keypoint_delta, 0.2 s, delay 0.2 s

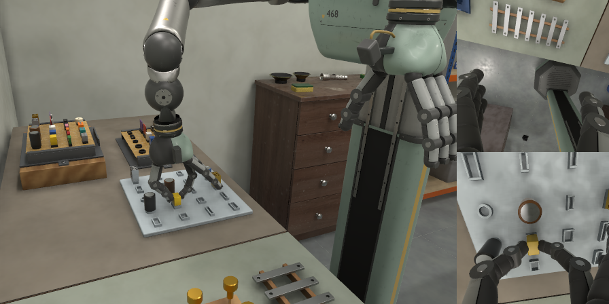R -106 401 749, 7 100 4, 91 -8 41, 10, tips 0 -14 144, 23 97 134, 0 13 145, -23 96 134. L 229 161 491, 1 100 0, -55 1 84, 126, tips 0 76 145, 23 -74 147, 0 -74 147, -23 -74 147. Base. Camera 433, 1 37 93, 100 -3 0

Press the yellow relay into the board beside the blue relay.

R498464507509500504492502496t500531481i500490507m500455466r500490507 L500500500500500500500500500 B500500500
